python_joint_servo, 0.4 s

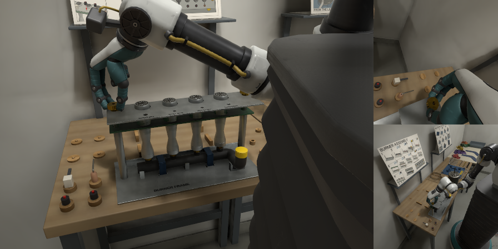R joints -3 15 122 -3 -85 30, 406 -326 192, 1 1 -100, 90 -43 1, 18, tips 15 30 124, 24 62 126, 6 62 125, -9 41 58, -21 41 52. Torso joints 462. Base. Camera 187 170 393, 12 -89 -44, -99 -12 -2
arm.servo_j([-0.048, 0.267, 2.123, -0.044, -1.492, 0.530])
arm.gripper.move(0.018)
arm.move_thumb(0.015, 0.030, 0.124)
arm.move_index(0.024, 0.062, 0.126)
arm.move_middle(0.006, 0.062, 0.125)
arm.move_ring(-0.009, 0.041, 0.058)
arm.move_little(-0.021, 0.041, 0.052)
torso.move(0.462)
base.move(0.000, 0.000, 0.000)

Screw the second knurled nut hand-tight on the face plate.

arm.servo_j([0.184, -0.024, 1.818, -0.678, -1.798, 1.155])
arm.gripper.move(0.003)
arm.move_thumb(0.018, 0.047, 0.119)
arm.move_index(0.022, 0.052, 0.122)
arm.move_middle(0.006, 0.053, 0.121)
arm.move_ring(-0.010, 0.042, 0.057)
arm.move_little(-0.021, 0.041, 0.051)
